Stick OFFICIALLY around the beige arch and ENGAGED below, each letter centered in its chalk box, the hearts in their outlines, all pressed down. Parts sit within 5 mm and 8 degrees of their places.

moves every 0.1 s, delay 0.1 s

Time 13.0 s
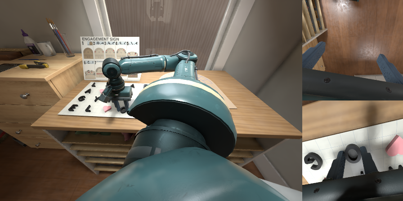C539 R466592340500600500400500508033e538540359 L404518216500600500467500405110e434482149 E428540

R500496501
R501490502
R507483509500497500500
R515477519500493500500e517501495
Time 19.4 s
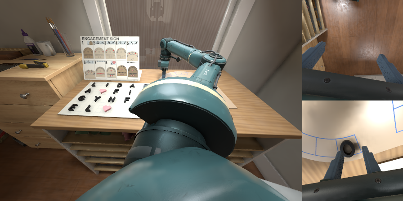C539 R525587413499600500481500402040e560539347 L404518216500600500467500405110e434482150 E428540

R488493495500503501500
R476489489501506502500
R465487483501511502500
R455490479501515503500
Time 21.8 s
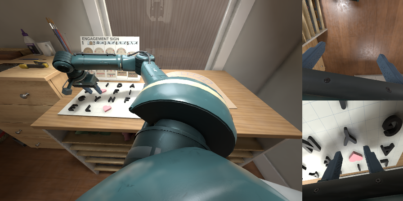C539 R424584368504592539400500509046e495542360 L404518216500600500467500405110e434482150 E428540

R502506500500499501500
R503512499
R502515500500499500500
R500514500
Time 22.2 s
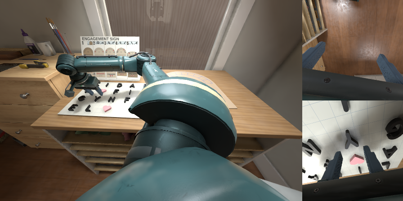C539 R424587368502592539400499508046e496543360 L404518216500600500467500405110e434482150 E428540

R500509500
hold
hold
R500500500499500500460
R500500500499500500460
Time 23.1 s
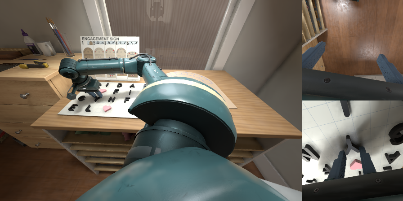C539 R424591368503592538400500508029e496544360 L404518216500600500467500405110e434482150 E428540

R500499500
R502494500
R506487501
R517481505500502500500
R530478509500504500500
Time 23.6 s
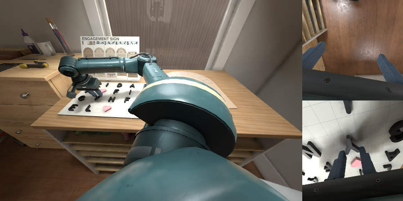C539 R425588368503592538400500507029e497543361 L404518216500600500467500405110e434482150 E428540

R545484513500507500500
R557492516500509499500
R563498517500510499500
R563500517500512499500
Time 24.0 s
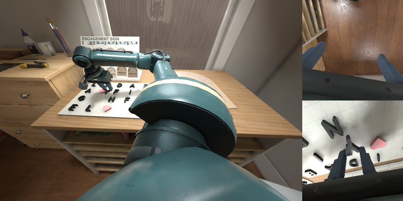C539 R444581373506592538401499517029e514541362 L404518216500600500467500405110e434482150 E428540

R562500517500513499500
R563500517500514499500
R563500516500514500500
R563500516500515500500e550500480
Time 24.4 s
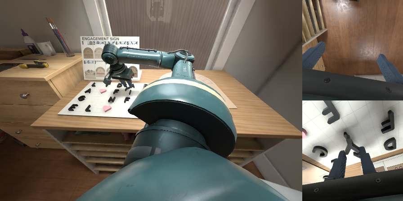C539 R472581380513592536406500535029e538540358 L404518216500600500467500405110e434482150 E428540

R562500516500515499500e544502478
R562500516500516499500
R563500516500516500500e537492473
R563500516500516500500e534490472
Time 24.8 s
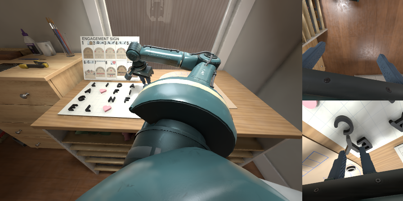C539 R496581386520592533415500553029e559540348 L404518216500600500467500405110e434482150 E428540

R562500516500517500500e528484473
R562500516500517499500e523485475
R562499516500516499500
R562499516500516500500
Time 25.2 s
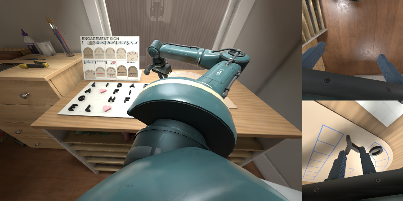C539 R527581394529592525433500575029e572534336 L404518216500600500467500405110e434482150 E428540

R562500516500516500500
R561500515501515500500
R561500515501514499500e507502491
R561500516500514499500
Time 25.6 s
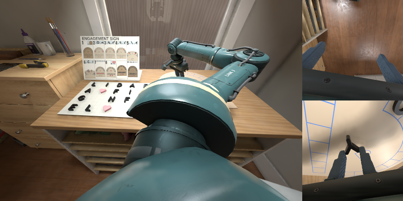C539 R554581400534592518453500588029e577532328 L404518216500600500467500405110e434482150 E428540

R561500516500514500500
R561500517500513500500
R561502517500511499500
R559505516500510499500
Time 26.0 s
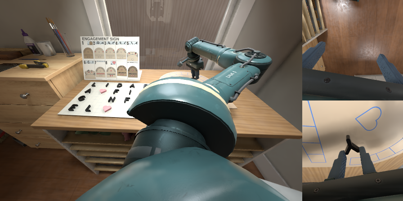C539 R582582407536593510473500596029e578533328 L404518216500600500467500405110e434482150 E428540

R553508515501508499500e488510517
R545512514501506500500e484513521
R533512511500504500500
R521509507500503499500
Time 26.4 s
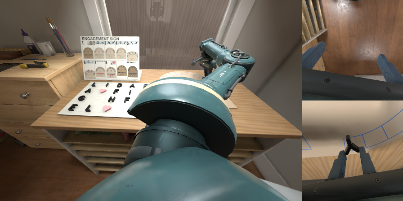C539 R606585412538593505485500599029e572536336 L404518216500600500467500405110e434482150 E428540

R509505504
hold
hold
R499500501
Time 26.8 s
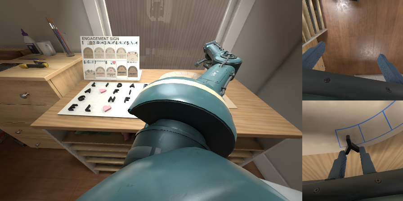C539 R612587414539592504488501599029e568538340 L404518216500600500467500405110e434482150 E428540

hold
hold
R501505500501499500500
R501510500
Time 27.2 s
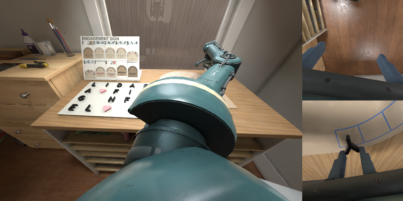C539 R612587414539592504488501599029e568538340 L404518216500600500467500405110e434482150 E428540

R501512500
R500510501
hold
R500502500
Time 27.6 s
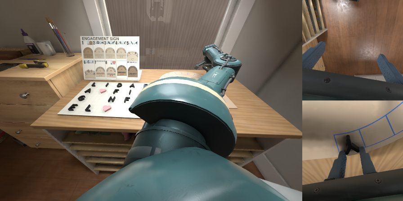C539 R612592414539592505487500599029e569540339 L404518216500600500467500405110e434482150 E428540

hold
hold
R500501500
hold
hold
hold
R500500500
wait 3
R500500500500500500510
R500500500500500500508
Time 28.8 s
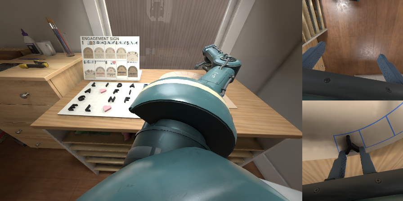C539 R612592414539592505487500599029e569540339 L404518216500600500467500405110e434482150 E428540

hold
hold
R500499500
R500495500
R500491498
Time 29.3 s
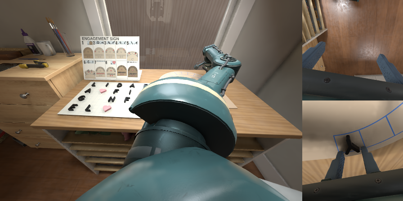C539 R612592414539592505487500599037e569540339 L404518216500600500467500405110e434482150 E428540

R498493490
R497498485
R499502488
R499504496
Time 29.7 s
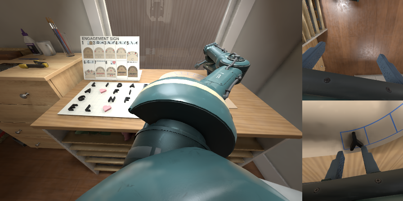C539 R611589411539592505487500599037e573538334 L404518216500600500467500405110e434482150 E428540

R499506500
R500507500
R500506500
R500503500499500500500
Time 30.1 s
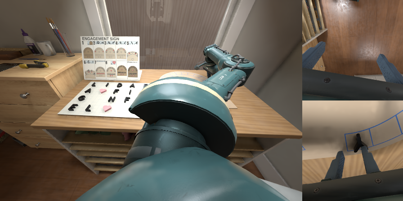C539 R611590410539592506487499599037e575539333 L404518216500600500467500405110e434482150 E428540

R500493500
R501484500
R500486500
hold
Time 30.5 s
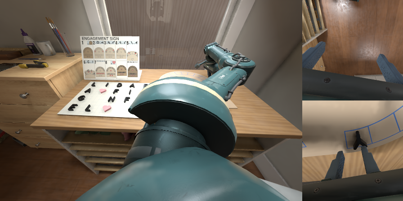C539 R611587409539592505487500599037e574537333 L404518216500600500467500405110e434482150 E428540

R500500500
hold
R498498499500499500504
R490494498500498500500
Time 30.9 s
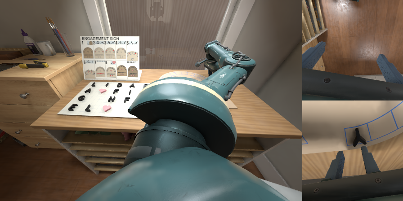C539 R611586410539592505487500599037e574537333 L404518216500600500467500405110e434482150 E428540

R479491496500497501500
R464489493499495502500
R451490491499492502500
R442494489499489503500
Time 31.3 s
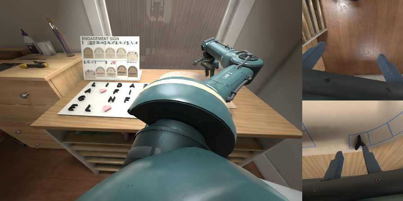C539 R602582408537593507482500598041e577535330 L404518216500600500467500405110e434482150 E428540

R436499487499487504500
R433501487498485505500
R432501488497483505500
R432502488497482505500
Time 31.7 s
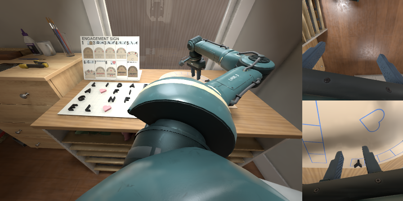C539 R575581403531594512463500593041e580535325 L404518216500600500467500405110e434482150 E428540

R432502488497482505500
R432501487496481505500
R432501487495480505500
R432501487495480505500
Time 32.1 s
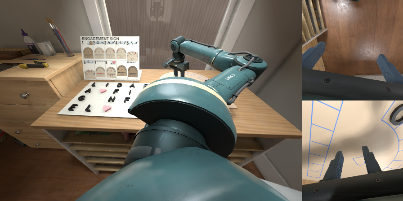C539 R545581398521597515439500580041e577536330 L404518216500600500467500405110e434482150 E428540

R432501487495480505500e479507525
R432501487495480504500
R433501487495481504500
R434501486495481503500
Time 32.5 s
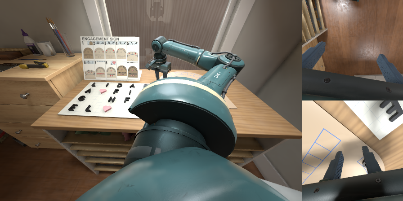C539 R515582393510599513418501558041e568538340 L404518216500600500467500405110e434482150 E428540

R433501486495481503500
R433501486495483503500
R434501486495484502500
R435502486495485501500
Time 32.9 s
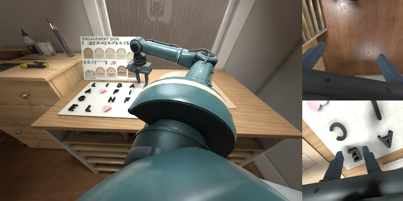C539 R486582387503600507406500533041e551539353 L404518216500600500467500405110e434482150 E428540

R436503487496486501500
R442507488497489501500
R451510490498492501500
R464509493499494501500
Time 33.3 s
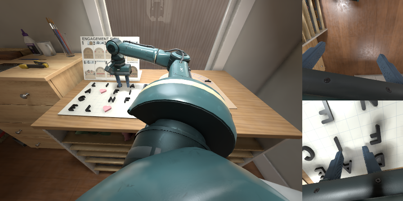C539 R458583382501600501401501513041e529541361 L404518216500600500467500405110e434482150 E428540

R477507495499496501500
R489504497
hold
hold
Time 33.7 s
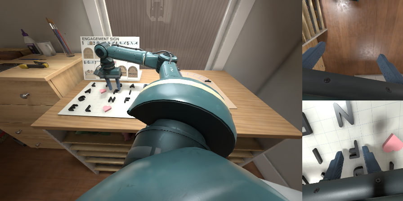C539 R447587380500600500400500507041e519543362 L404518216500600500467500405110e434482150 E428540

hold
R500504502500501500500
R500509504
R500512503500501500500
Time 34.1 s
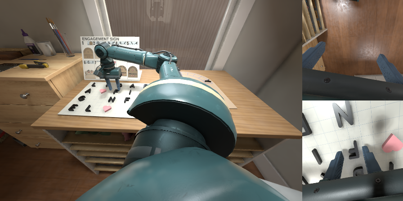C539 R447587380500600500400500507041e519543362 L404518216500600500467500405110e434482150 E428540

R500511501
R500507501
hold
hold
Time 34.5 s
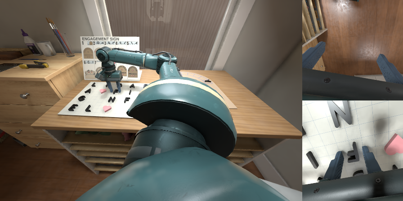C539 R447591381500600500400500508041e519543362 L404518216500600500467500405110e434482150 E428540

hold
R500500500500500500460
hold
hold
hold
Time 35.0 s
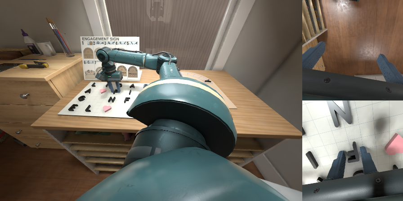C539 R447592381500600500400500508027e519543362 L404518216500600500467500405110e434482150 E428540

hold
hold
R501496500
R502490501500500501500
R510482505500498501500
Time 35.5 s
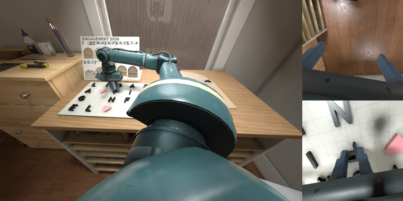C539 R447591381500600500400500508021e519543362 L404518216500600500467500405110e434482149 E428540

R521477512500495500500
R534479520500489500500
R547488527500484500500
R555495531500479500500
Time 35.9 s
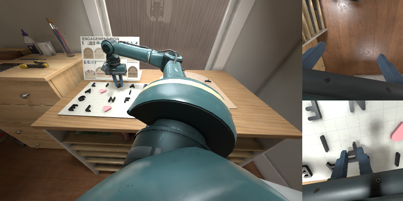C539 R456583386499600500400499500021e526541362 L404518216500600500467500405110e434482150 E428540

R557499533499476499500
R557500533499474499500e530499491
R557500532500472500500e528501491
R557500532500471500500e524501491
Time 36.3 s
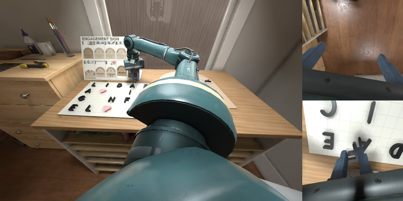C539 R481581400499600500406499466021e541539357 L404518216500600500468500405110e434482150 E428540

R556500533500472500500
R556501533500473500500
R556502533500474499500
R553506531500478499500
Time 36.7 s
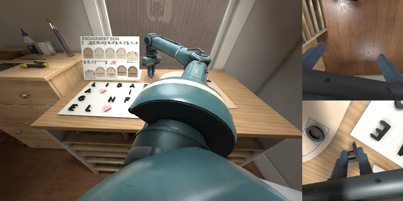C539 R506581413499600500428499430021e549539354 L404518216500600500467500405110e434482150 E428540

R547511528500483500500
R537513522501488500500
R525511516501492500500
R514507509501495499500
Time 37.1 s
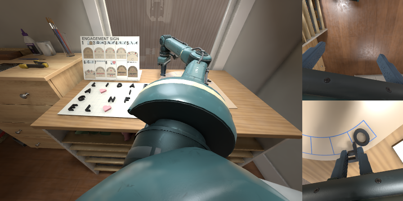C539 R527585425499600500449499414021e549539354 L404518216500600500467500405110e434482150 E428540

R505503504
hold
hold
hold
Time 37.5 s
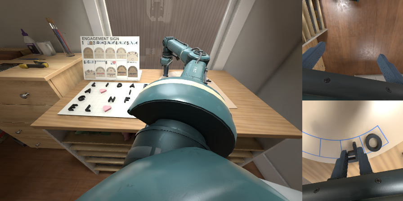C539 R531587427500600501452500412021e548539354 L404518216500600500467500405110e434482150 E428540

hold
R499506500
R498512501499501500500
R498514501
R499511500
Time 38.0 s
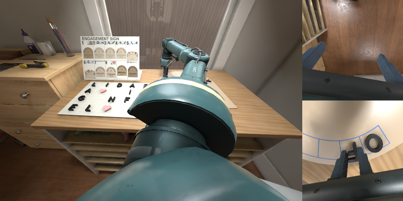C539 R530590428500600500452500412021e547539355 L404518216500600500467500405110e434482150 E428540

R500506500
hold
hold
R500501500500500500500
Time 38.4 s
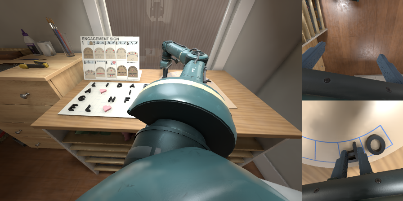C539 R530592428500600500452500412021e547539355 L404518216500600500467500405110e434482150 E428540

hold
hold
hold
R500500500
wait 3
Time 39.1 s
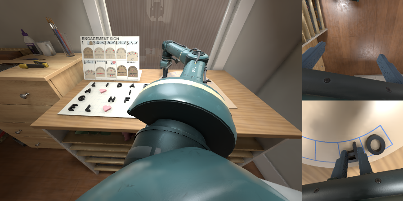C539 R530592428500600500452500412021e548539355 L404518216500600500467500405110e434482150 E428540

R500501500500500500510
R500501500500500500507
R500500500
R500496500
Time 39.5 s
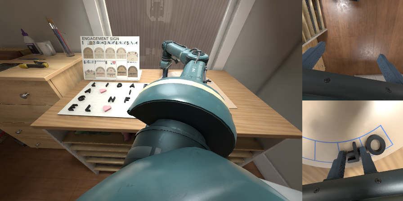C539 R530592428500600500452500413028e548539355 L404518216500600500467500405110e434482150 E428540

R500492500
R502492503499500500500
R505496508
R505501509
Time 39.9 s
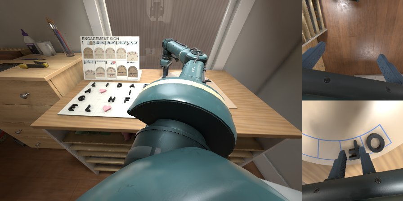C539 R531590429500600499452499412028e547539355 L404518216500600500467500405110e434482150 E428540

R503503504
R501504501
R500507500
R500506500
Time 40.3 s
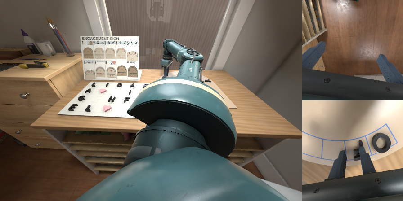C539 R532591430500600499452499413028e543539357 L404518216500600500467500405110e434482150 E428540

R500506500
R500499500
R500487500
R500483500
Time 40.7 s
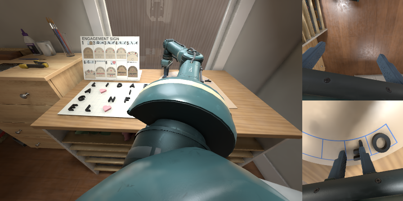C539 R532590430500600499452499413028e543539356 L404518216500600500467500405110e434482149 E428540

R500490500
hold
hold
R499499499501500500493
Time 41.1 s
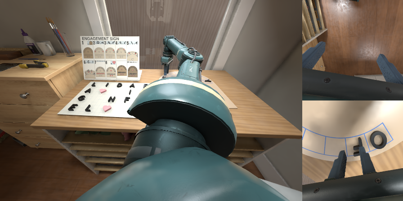C539 R532586430500600499452499412028e543539357 L404518216500600500467500405110e434482150 E428540

R492495494501501501500
R484490489501503501500
R471488481502506501500
R459489474502508503500
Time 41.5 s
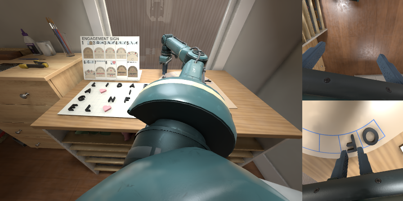C539 R528584428499600501450500413021e546539355 L404518216500600500467500405110e434482150 E428540

R449493471503511504500
R442498471504514505500
R438501474504517506500
R436500477505518507500
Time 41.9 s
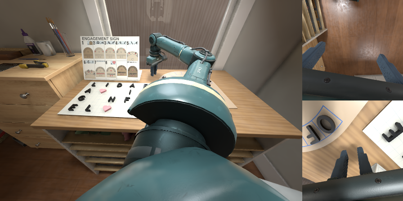C539 R504581415493600507434501425021e552538352 L404518216500600500467500405110e434482150 E428540

R434500481506519506500
R434500484507520506500
R434500487507520506500
R434499490508520505500
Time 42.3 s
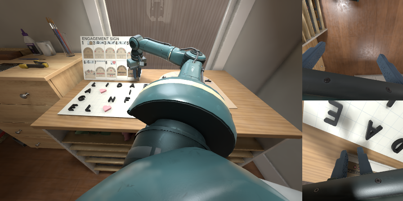C539 R475581408489597519415501447021e545539356 L404518216500600500467500405110e434482150 E428540

R434499493508520504500
R434500495508520504500e444505510 Le500500500
R434500497509520504500e438503506
R434498498509519503500e433502501
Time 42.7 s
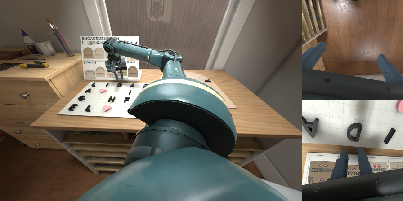C539 R446581405491594533403500474021e524541362 L404518216500600500467500405110e434482150 E428540

R434500498508517502500e429501494
R435501500507515501500
R441504500506512500500
R449507500505510500500
